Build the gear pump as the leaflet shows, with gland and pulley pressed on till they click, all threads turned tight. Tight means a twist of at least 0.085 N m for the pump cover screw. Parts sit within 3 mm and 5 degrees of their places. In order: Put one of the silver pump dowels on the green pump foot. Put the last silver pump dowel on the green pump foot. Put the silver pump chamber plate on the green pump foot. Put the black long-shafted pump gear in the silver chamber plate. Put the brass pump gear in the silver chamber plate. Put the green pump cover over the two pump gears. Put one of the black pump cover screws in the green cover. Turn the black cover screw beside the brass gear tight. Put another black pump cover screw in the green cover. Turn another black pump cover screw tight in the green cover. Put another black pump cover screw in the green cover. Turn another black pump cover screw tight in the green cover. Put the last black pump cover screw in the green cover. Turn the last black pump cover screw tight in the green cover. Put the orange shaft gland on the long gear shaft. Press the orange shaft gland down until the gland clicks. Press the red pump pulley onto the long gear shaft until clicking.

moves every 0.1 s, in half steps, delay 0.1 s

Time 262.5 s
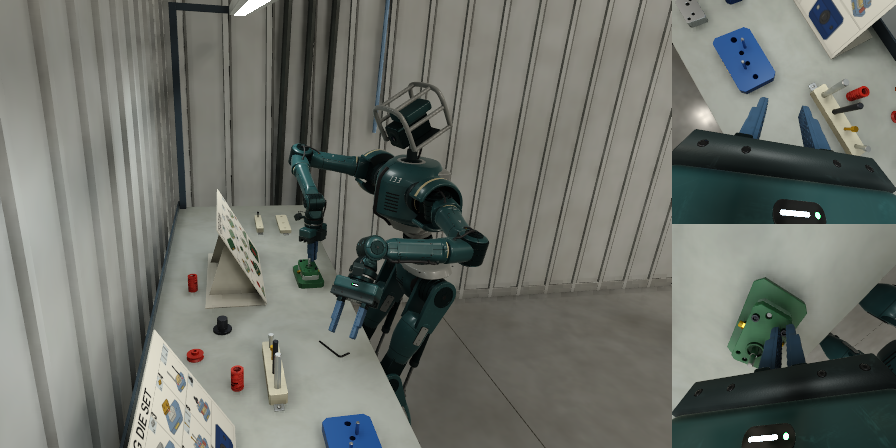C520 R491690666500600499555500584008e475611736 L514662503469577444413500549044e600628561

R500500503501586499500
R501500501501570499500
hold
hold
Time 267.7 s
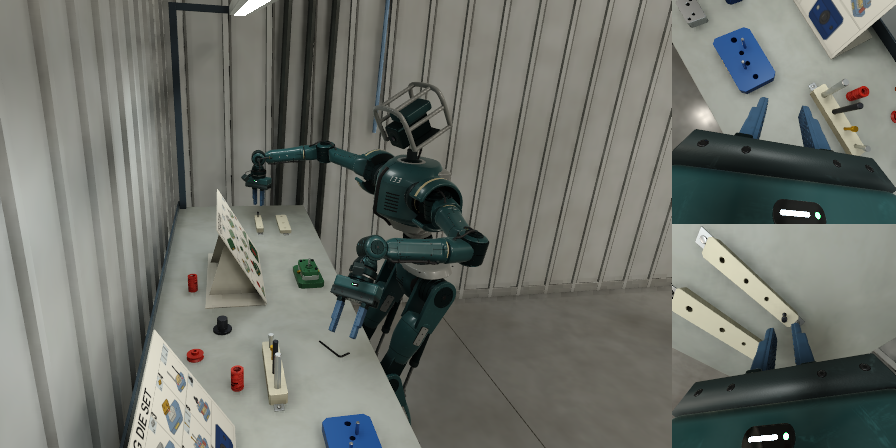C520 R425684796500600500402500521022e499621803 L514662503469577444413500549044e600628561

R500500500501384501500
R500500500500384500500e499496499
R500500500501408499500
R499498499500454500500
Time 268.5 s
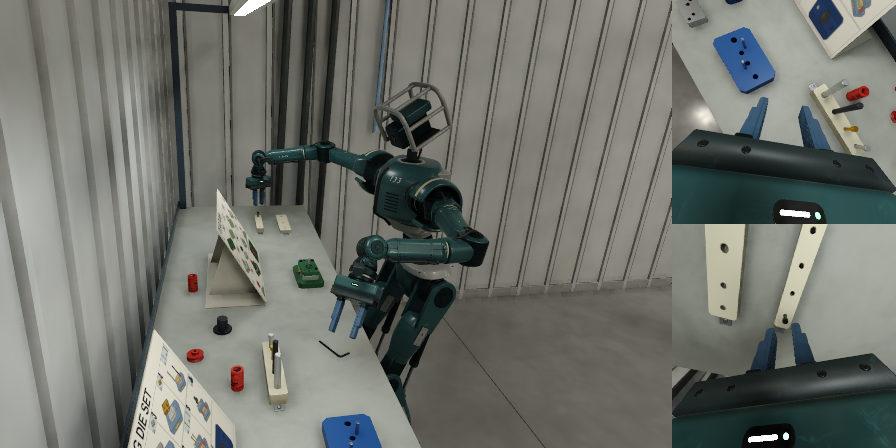C520 R425684796500600500425500433022e499620803 L514662503469577444413500549044e600628561

R499524499
R499536499
R499542499
R500536500
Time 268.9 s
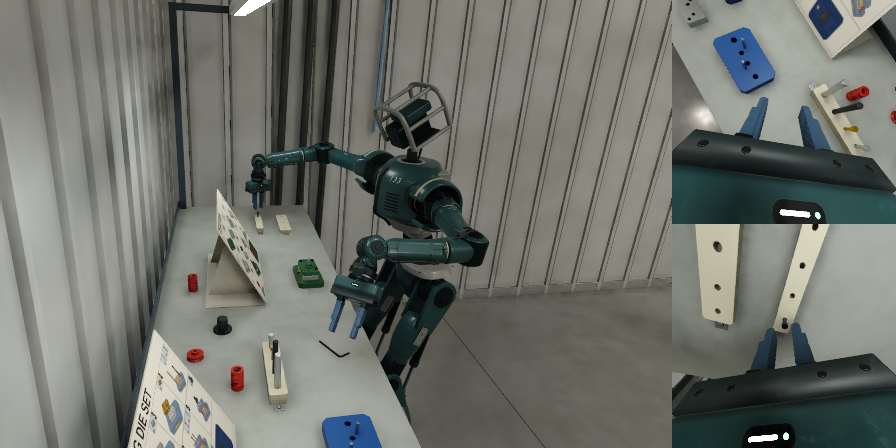C520 R424689796500600500425500433022e499621802 L514662503469577444413500549044e600628561

R500522500
R500510500
hold
hold
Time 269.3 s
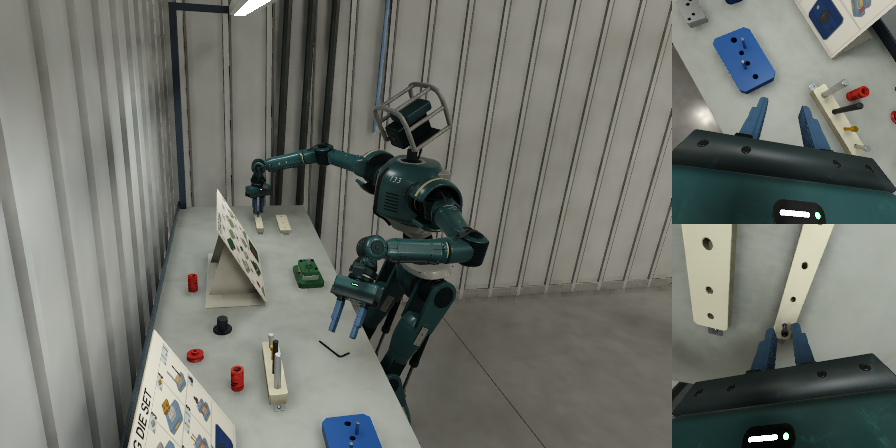C520 R424693796500600500425500434022e498623801 L514662503469577444413500549044e600628561

R500500500500500500478
hold
hold
hold
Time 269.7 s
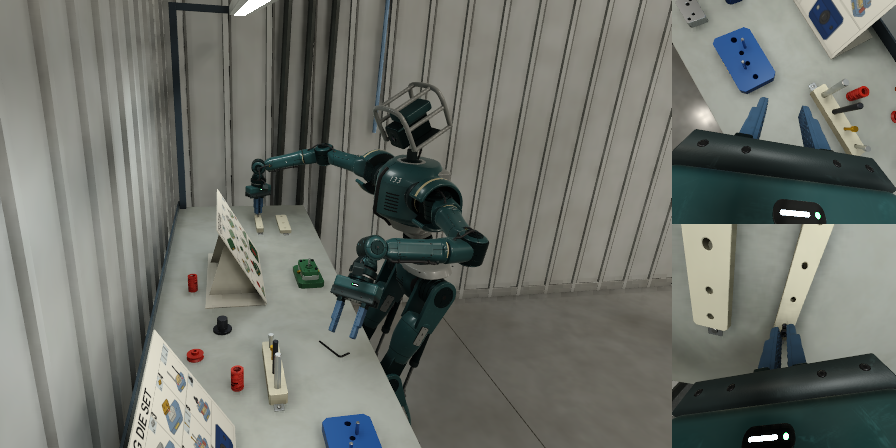C520 R424693796500600500425500434008e498623801 L514662503469577444413500549044e600628561

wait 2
R500492500
R500482500
R500466500
R501456496500498500500
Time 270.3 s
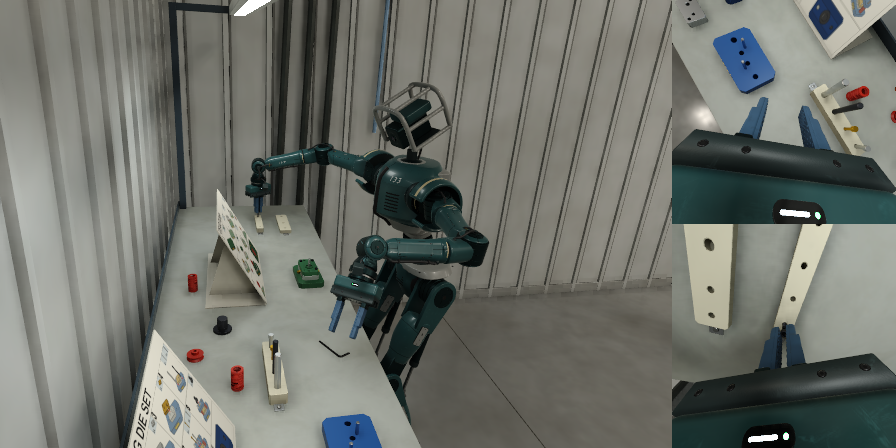C520 R424692796500600500425500433008e498622802 L514662503469577444413500549044e600628561

R508450470500486500500
R518450441500472500500
R528458415500464500500
R537470402501462499500
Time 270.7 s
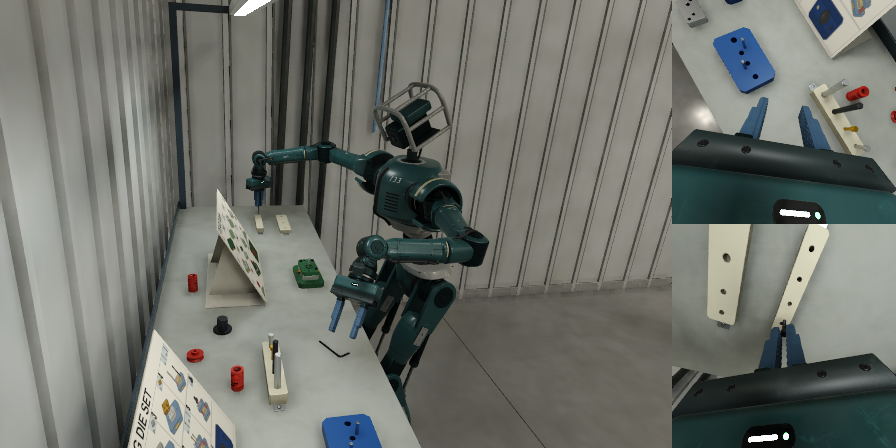C520 R427681788499600500435500424008e501620804 L514662503469577444413500549044e600628561

R540480396500462497500e503488500
R540484393499460499500
R541484392499460499500
R542486393499460499500
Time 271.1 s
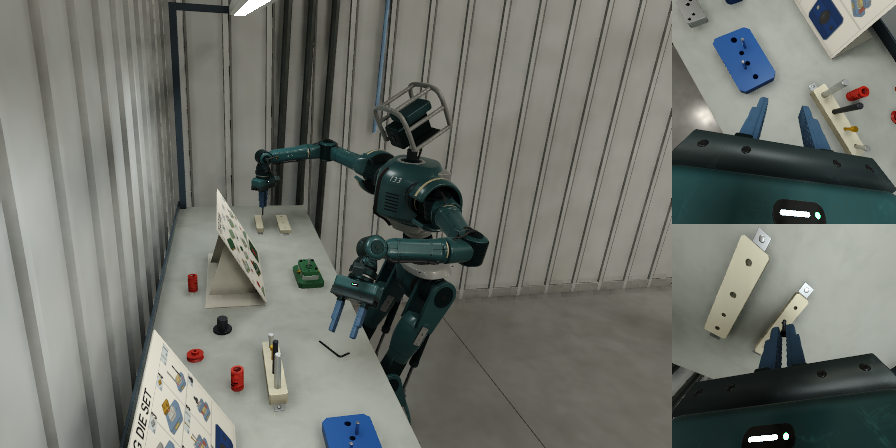C520 R435676766500600500459500409008e500618803 L514662503469577444413500549044e600628561

R541488394499460499500
R543490396499460499500
R541490394500462500500e470482468
R541490394500462500500e465474458
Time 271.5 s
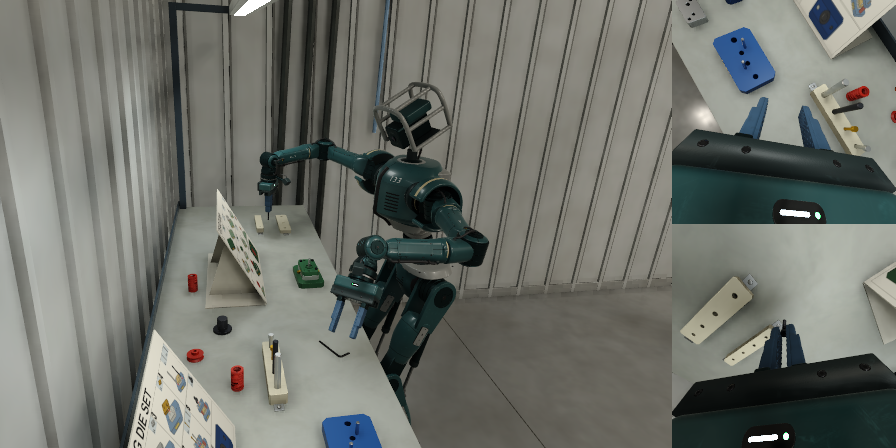C520 R444674744500600500487500401008e495616798 L514662503469577444413500549044e600628561

R540490393499460499500
R541490394499460499500
R541492394499460499500
R538492395500460500500
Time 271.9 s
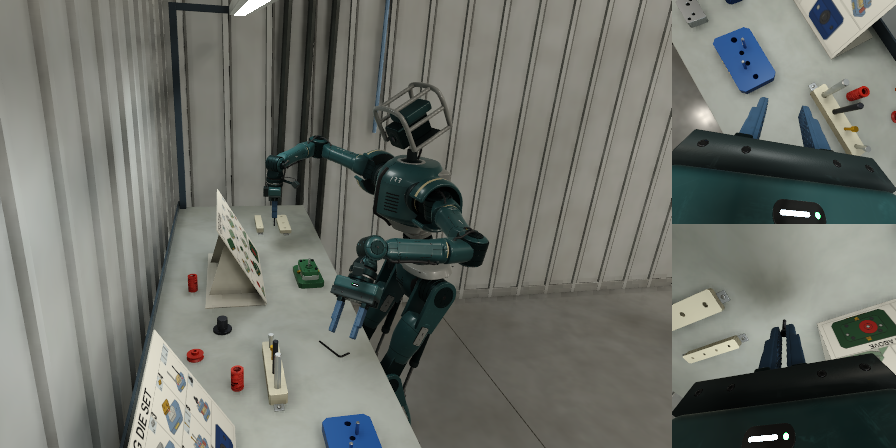C520 R452672722500600500515500401008e487612786 L514662503469577444413500549044e600628561

R537494393500462500500
R538496395499462499500e465482420
R538496395499460499500
R538496395499460501500
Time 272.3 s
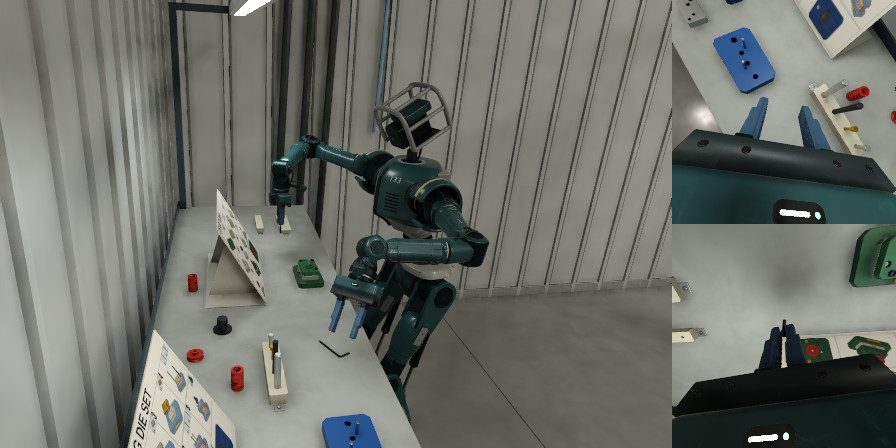C520 R460671700500600501543500409008e479608769 L514662503469577444413500549044e600628561

R541498394499460501500
R541500394499460499500
R543502396499460499500
R543504396499462501500e495498401
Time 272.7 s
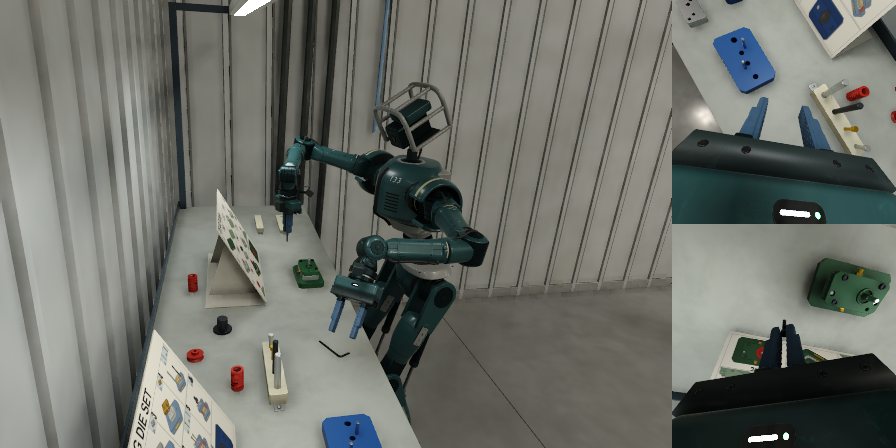C520 R469670677501600500567500426008e475608749 L514662503469577444413500549044e600628561

R547508397499462501500e502498399
R549512401500462500500
R548518408500462500500
R541524421499466501500
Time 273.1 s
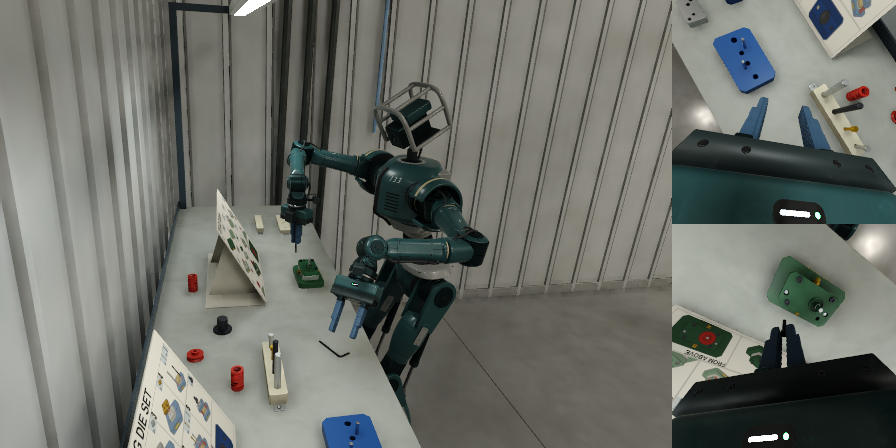C520 R478672659500600501583500444008e476608733 L514662503469577444413500549044e600628561

R531528447497476500500
R517526472497486500500
R505514491499492499500
R501504499
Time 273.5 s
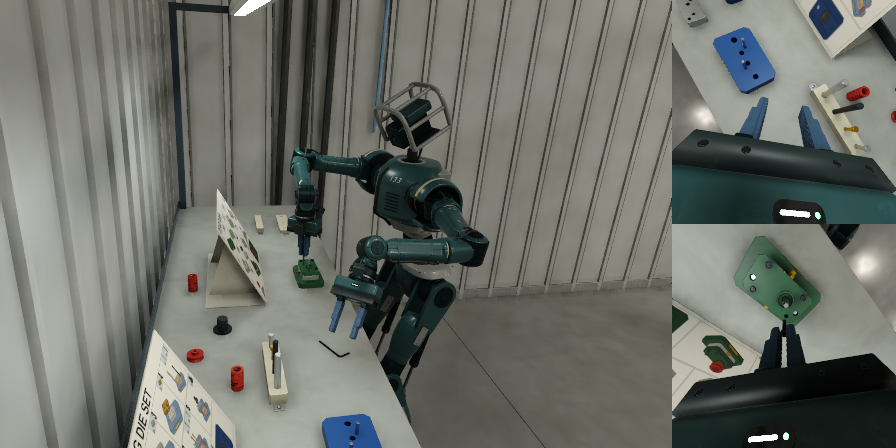C520 R484677647500600500592500461008e478612721 L514662503469577444413500549044e600628561

R500500500500500500500
hold
hold
R503508503
R506516505
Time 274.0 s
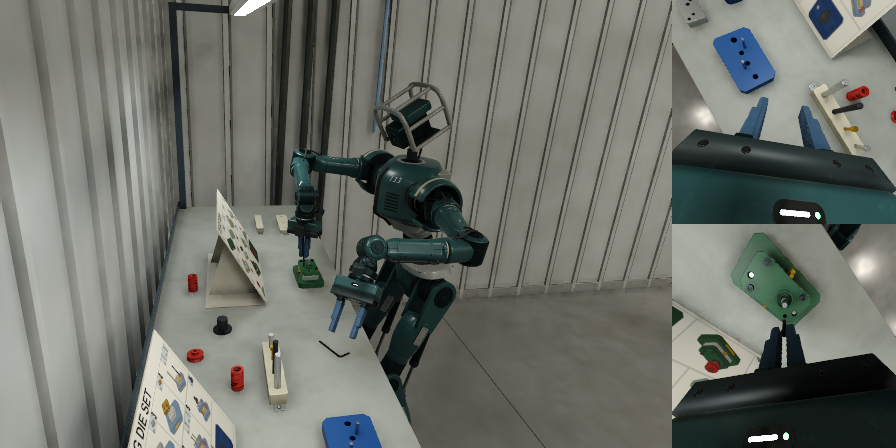C520 R485678646500600500592500462008e478613721 L514662503469577444413500549044e600628561

R504522504
R501520501
R500522500
R500528500
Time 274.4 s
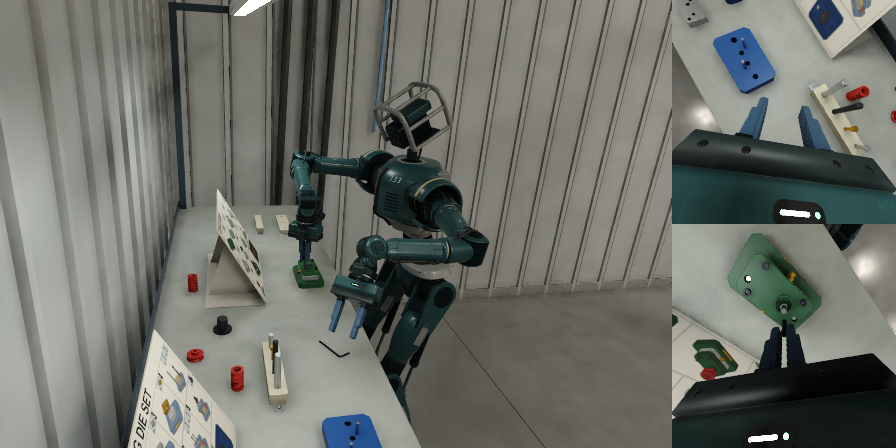C520 R485683647500600500592500462008e477615721 L514662503469577444413500549044e600628561

R500532500
R501532499
R501524499
R500516500
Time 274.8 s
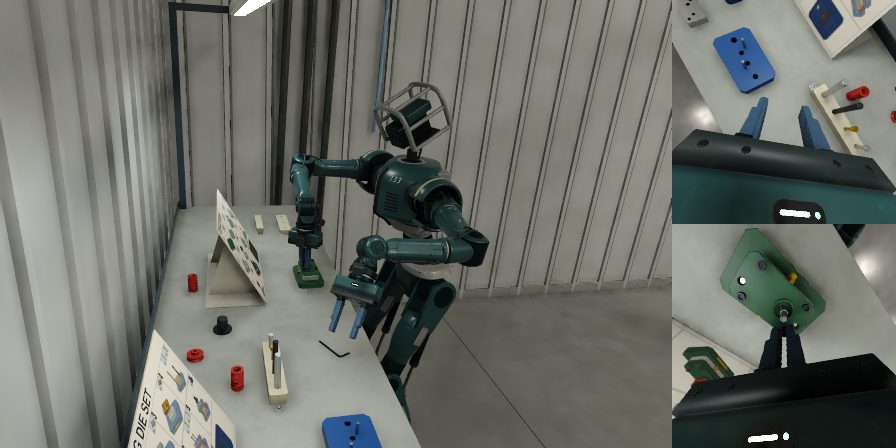C520 R485689647500600500592500462008e477619720 L514662503469577444413500549044e600628561

R500508500
hold
hold
R501502501500500500510
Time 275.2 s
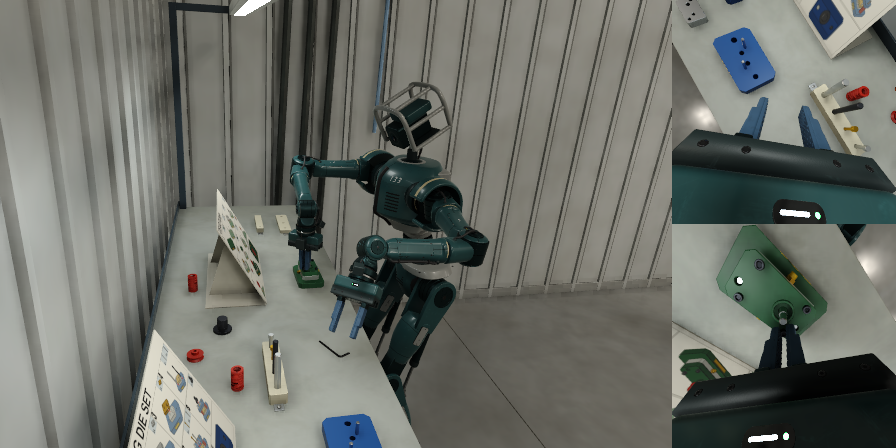C520 R485690647500600500592500462008e477619720 L514662503469577444413500549044e600628561

R501502501500500500505
hold
hold
R499494499
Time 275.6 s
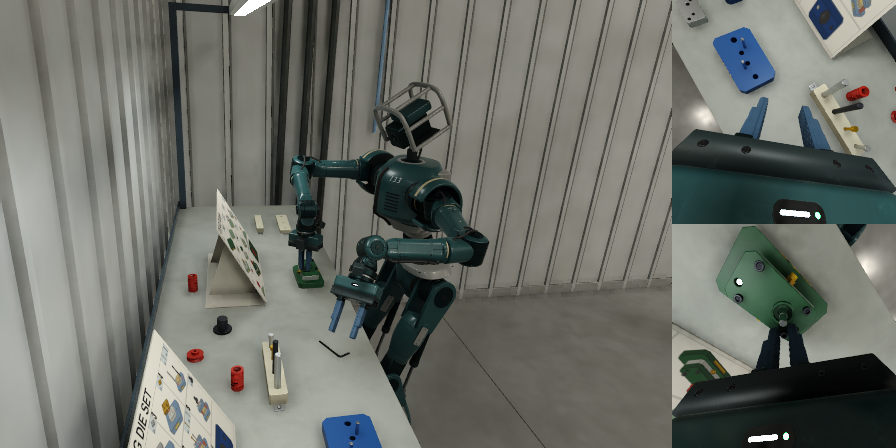C520 R485690647500600500592500462013e477619720 L514662503469577444413500549044e600628561

R499486499
R500484500500484500500
R500490500500458500500
R499498501500454500500
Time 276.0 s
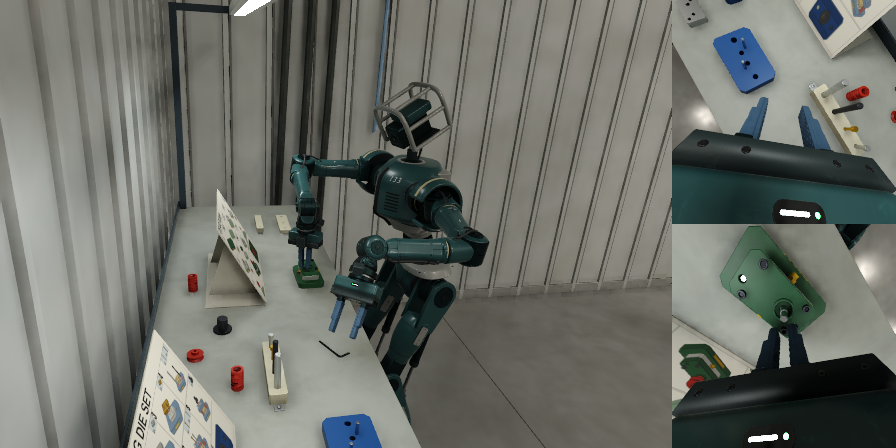C520 R485687647500600500597500474013e477618720 L514662503469577444413500549044e600628561

R499500501500474500500
R500500500500492500500
hold
R500500500500500500487
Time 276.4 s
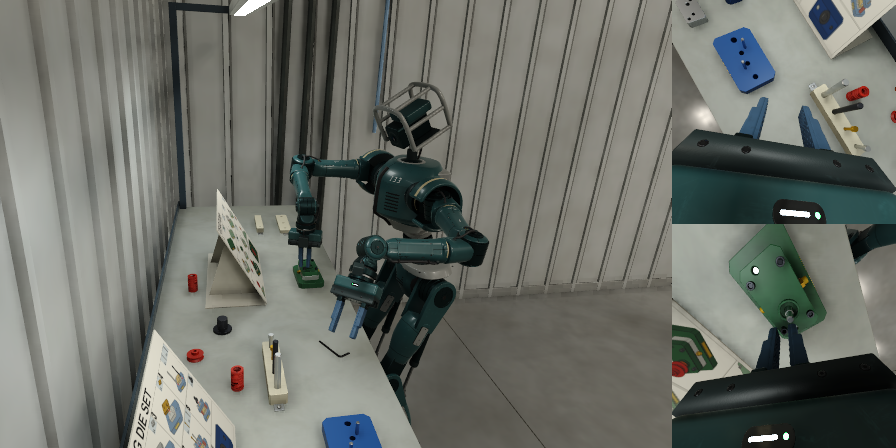C520 R485687647500600500599500486013e477619721 L514662503469577444413500549044e600628561

hold
hold
hold
R500506500
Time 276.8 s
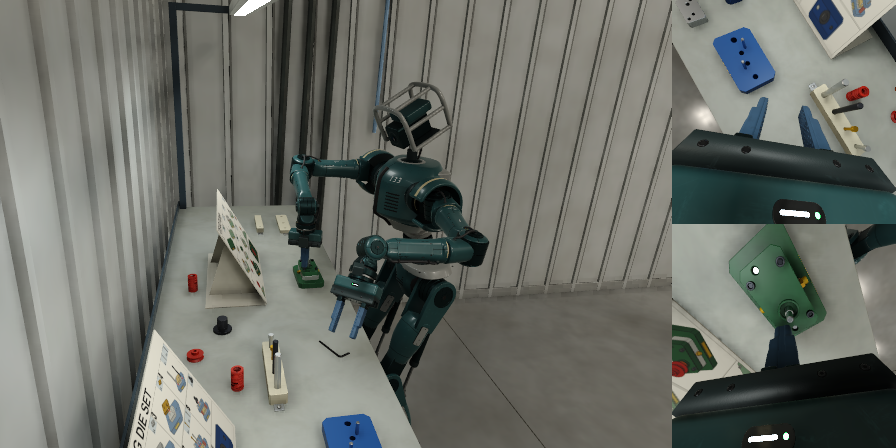C520 R485687647500600500599500486000e477619721 L514662503469577444413500549044e600628561

R500514500
R500514500500524500500e501500496
R500512500500568500500e502494491
R500512500501600499500
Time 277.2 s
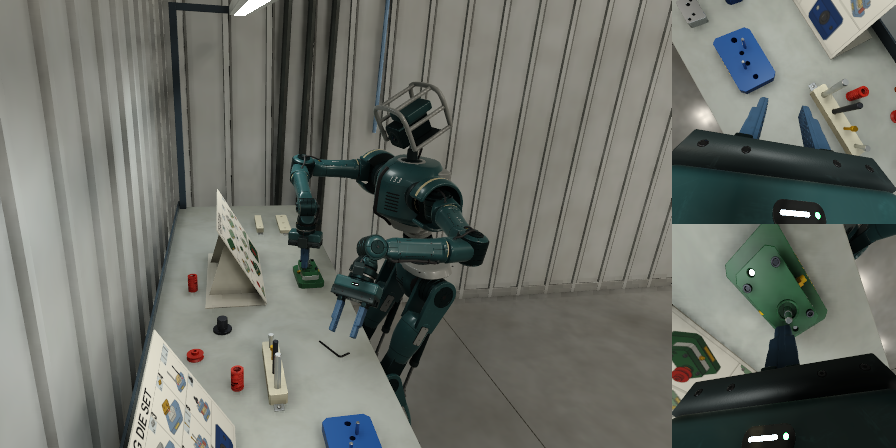C520 R485688647500600499594500466000e477618720 L514661503469577444413500549044e600628561

R500512500501612499500
R500512500501614499500
R499512501501614499500
R499512501501616499500
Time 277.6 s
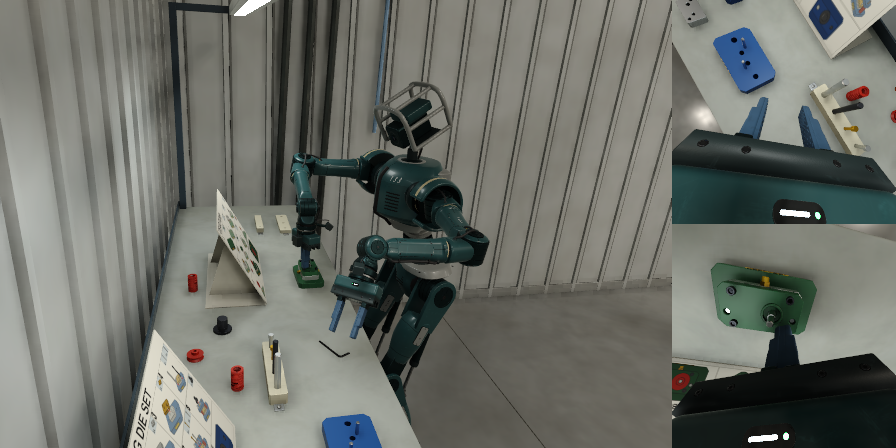C520 R485688647500600500541500409000e477617720 L514662503469577444413500549044e600628561

R499512501501616499500e503490497
R497512503501614499500
R497512503501614499500
R497512503501616499500
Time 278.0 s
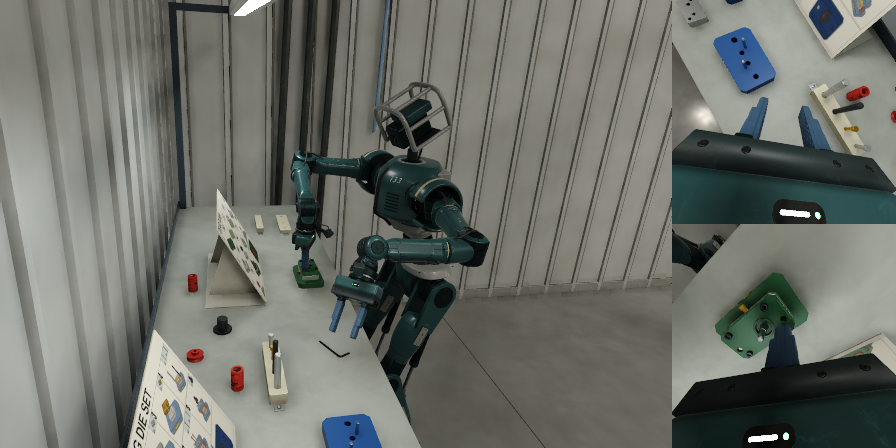C520 R486688646500600499471499404000e478615719 L514662503469577444413500549044e600628561

R499512504503616500500
R499512504503614500500
R497512506501614499500e503488497
R499512507501614499500
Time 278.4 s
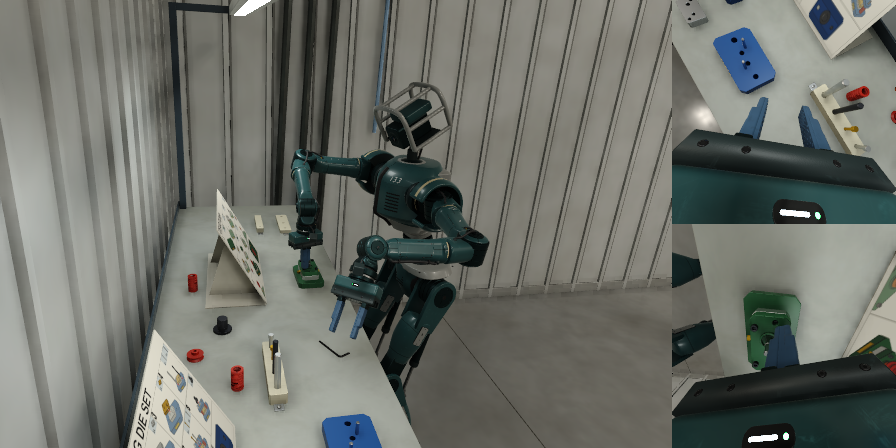C520 R485688646500600499406500465000e478612719 L514662503469577444413500549044e600628561

R499512507503614500500
R500512506504614498500
R500512506503616497500
R502512507501616499500
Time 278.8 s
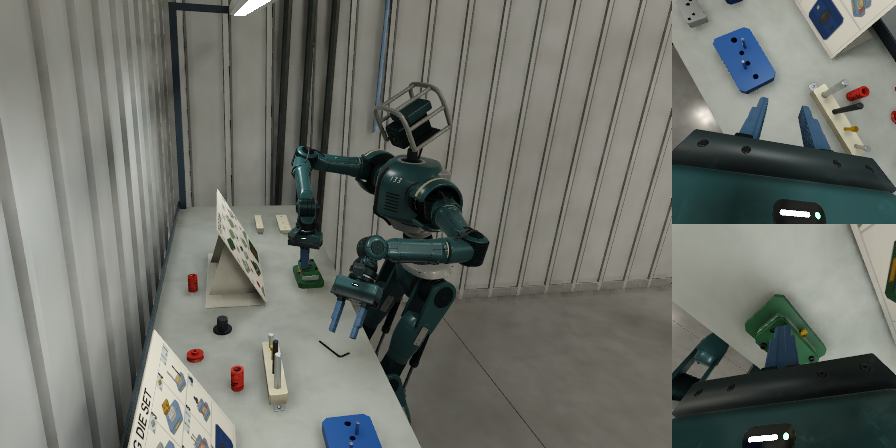C520 R485688646500600499410501545000e479610718 L514662503469577444413500549044e600628561

R502512507503614500500e507484493
R502512507504614498500e508482491
R502512507503614497500
R503512505503614497500
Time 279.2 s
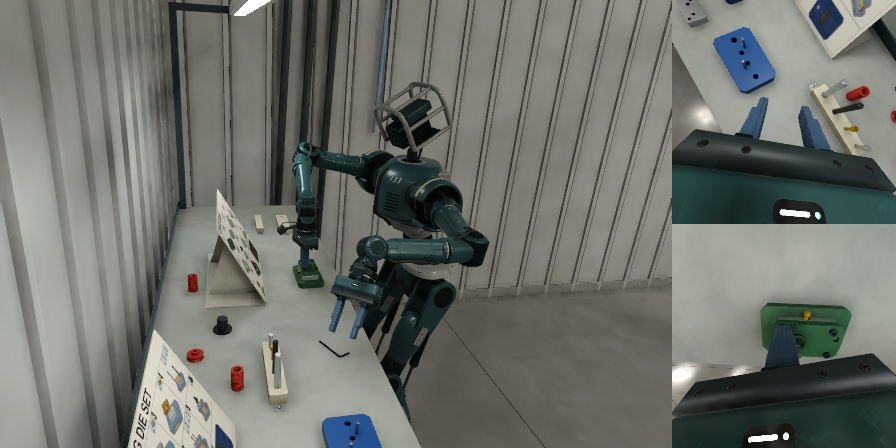C520 R485688646500600499471501596000e481606717 L514662503469577444413500549044e600628561

R503512505503614497500
R503512505503614497500
R503512505504614498500
R503512505504614498500
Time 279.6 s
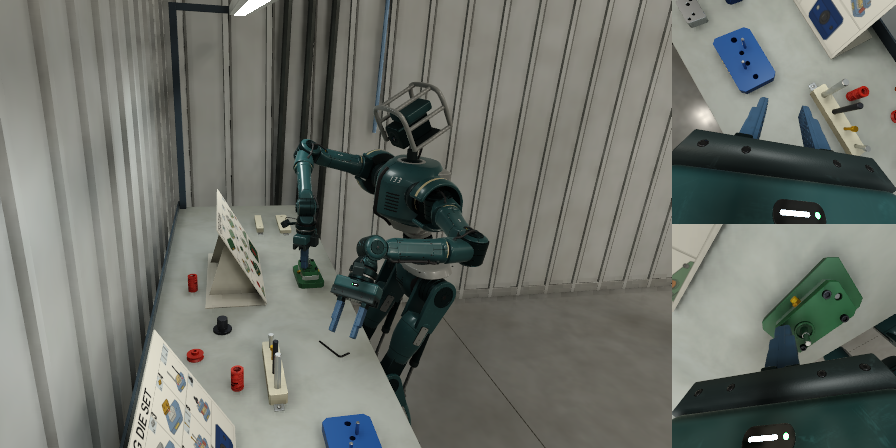C520 R485688646500600499550501587000e482602715 L514662503469577444413500549044e600628561

R502512504501614499500
R502512504501590499500e512482487
R502512504501546499500
hold
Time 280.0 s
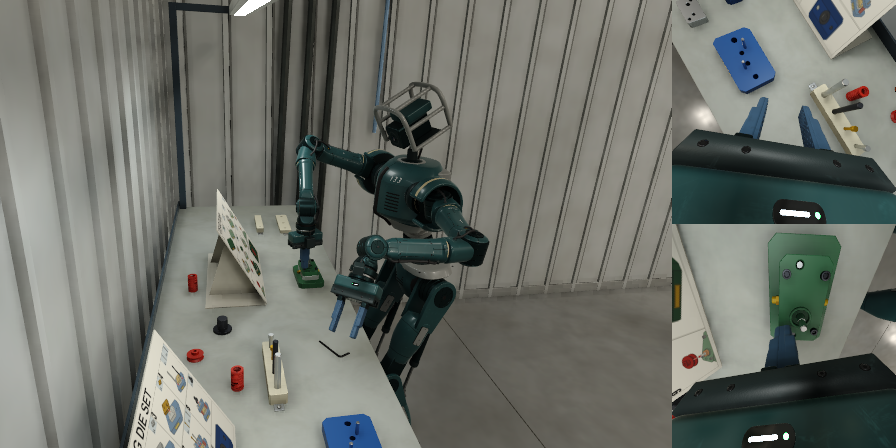C520 R485688646500600499590501543000e484598713 L514661503469577444413500549044e600628561

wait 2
R500506503
R500500503503494500500
R500498503503456500500
R501498501500414500500
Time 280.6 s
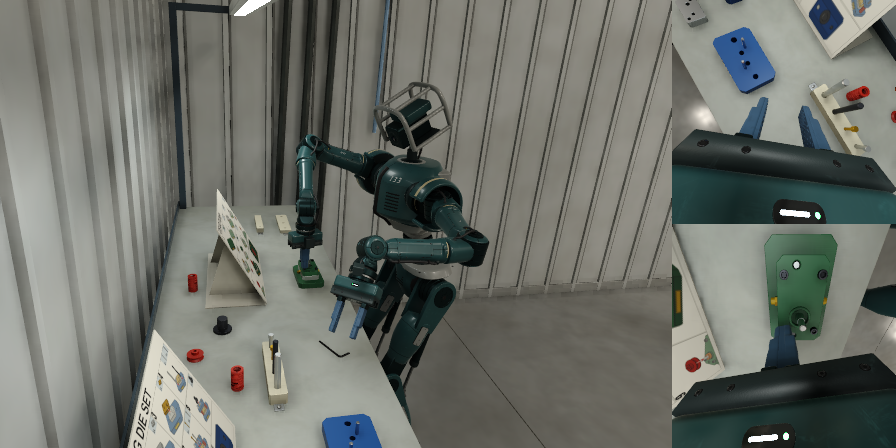C520 R485688647500600500585500553000e484599714 L514662503469577444413500549044e600628561

R501500499500392500500
R500500500500388500500
R500500500499386501500
R500500500499386501500
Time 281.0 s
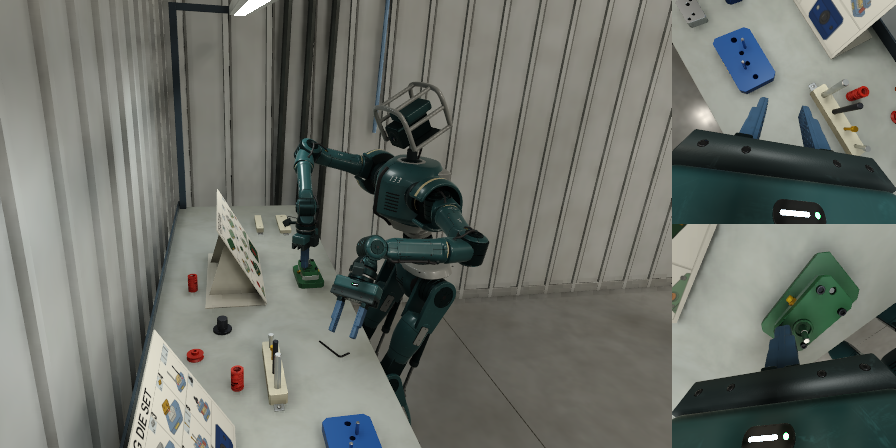C520 R485688647500600500521500598000e481603716 L514662503469577444413500549044e600628561

R500500500500388500500
R500500500500388500500
R500500500499388501500
R500502500499386501500
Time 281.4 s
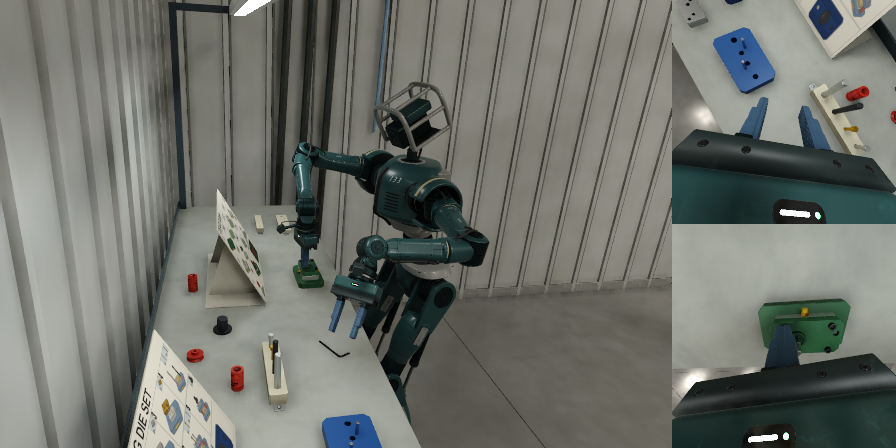C520 R485688647500600500444500583000e480608718 L514662503469577444413500549044e600628561

R500500500500386500500
R500500497500388500500e497510503
R500500500500388500500
R500500500499386501500
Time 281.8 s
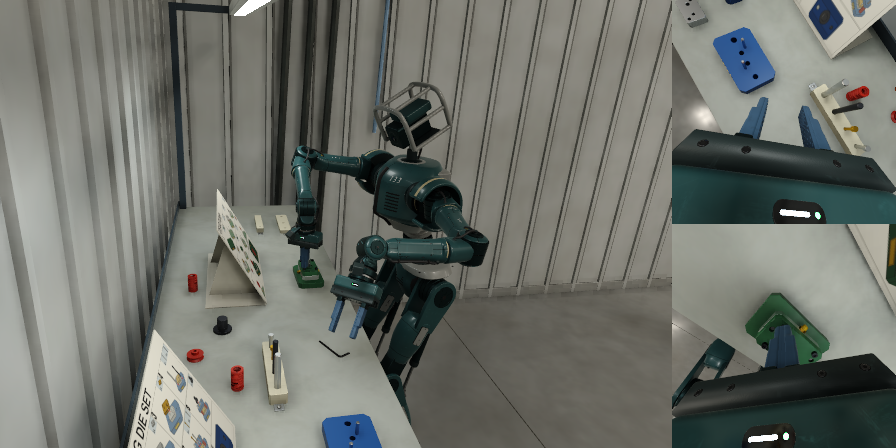C520 R485688647500600500401500515000e479610718 L514662503469577444413500549044e600628561

R500500500499388501500
R500502500500388500500
R500500500500388500500
R500500500500386500500
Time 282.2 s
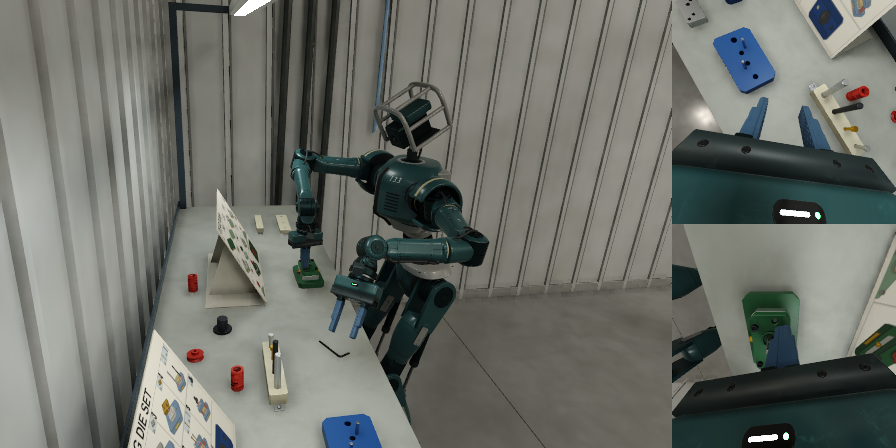C520 R485688647500600500421500439000e478614719 L514662503469577444413500549044e600628561

R500500500500386500500
R499500499499386501500e500504497
R500500500499388501500
R503500500499388501500
